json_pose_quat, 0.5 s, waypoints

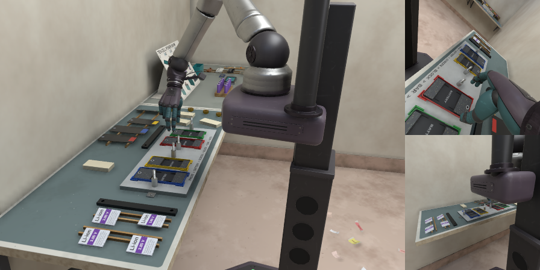R 418 -158 95, 0 1 -100, -14 99 1, 77, tips 15 1 125, 24 93 126, 6 93 125, -10 41 66, -22 39 60. Base. Camera -99 981 573, 31 -87 -39, -94 -34 1
{"arm": {"position": [0.418, -0.158, 0.095], "rotation": [0.002, -0.072, 0.997, 0.005], "gripper": 0.077, "thumb": [0.015, 0.001, 0.125], "index": [0.024, 0.093, 0.126], "middle": [0.006, 0.093, 0.125], "ring": [-0.010, 0.041, 0.066], "little": [-0.022, 0.039, 0.060]}, "base": [0.000, 0.000, 0.000]}

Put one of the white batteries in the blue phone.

{"arm": {"position": [0.419, -0.158, 0.098], "rotation": [0.001, -0.072, 0.997, 0.006], "gripper": 0.075, "thumb": [0.015, -0.005, 0.125], "index": [0.021, 0.099, 0.126], "middle": [0.005, 0.071, 0.118], "little": [-0.021, 0.039, 0.060]}}
